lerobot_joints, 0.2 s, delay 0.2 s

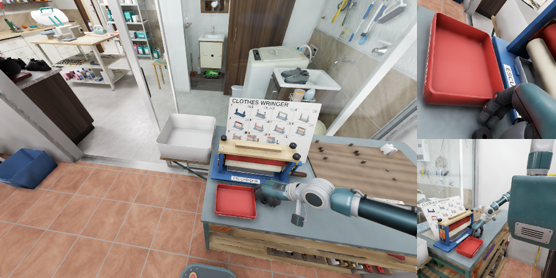R joints 83 72 -121 117 80 -22 -17, 402 -190 17, 0 1 -100, 51 86 1, 36, tips 15 21 125, 24 72 125, 6 72 125, -10 41 64, -21 39 57. Torso joints 791. Base. Camera 132 6 634, 69 10 -72, 14 -99 0
{"j1.pos": 82.9, "j2.pos": 72.2, "j3.pos": -120.8, "j4.pos": 117.2, "j5.pos": 80.4, "j6.pos": -21.8, "j7.pos": -17.0, "grip.pos": 38, "thumb_x.pos": 14.7, "thumb_y.pos": 20.9, "thumb_z.pos": 124.7, "index_x.pos": 23.6, "index_y.pos": 72.3, "index_z.pos": 125.3, "middle_x.pos": 6.4, "middle_y.pos": 72.3, "middle_z.pos": 125.2, "ring_x.pos": -9.9, "ring_y.pos": 40.5, "ring_z.pos": 63.6, "little_x.pos": -21.3, "little_y.pos": 39.3, "little_z.pos": 57.4, "t1.pos": 791.5, "forward.pos": 0.0, "left.pos": 0.0, "turn_left.pos": 0.0}

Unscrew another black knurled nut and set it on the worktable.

{"j1.pos": 87.1, "j2.pos": 76.1, "j3.pos": -118.0, "j4.pos": 121.7, "j5.pos": 83.4, "j6.pos": -28.1, "j7.pos": -17.1, "grip.pos": 38, "thumb_x.pos": 14.7, "thumb_y.pos": 21.0, "thumb_z.pos": 124.7, "index_x.pos": 23.6, "index_y.pos": 72.8, "index_z.pos": 125.3, "middle_x.pos": 6.7, "middle_y.pos": 72.5, "middle_z.pos": 125.2, "ring_x.pos": -9.9, "ring_y.pos": 40.0, "ring_z.pos": 65.0, "little_x.pos": -21.3, "little_y.pos": 39.3, "little_z.pos": 59.4, "t1.pos": 791.5, "forward.pos": 0.0, "left.pos": -0.1, "turn_left.pos": 0.0}
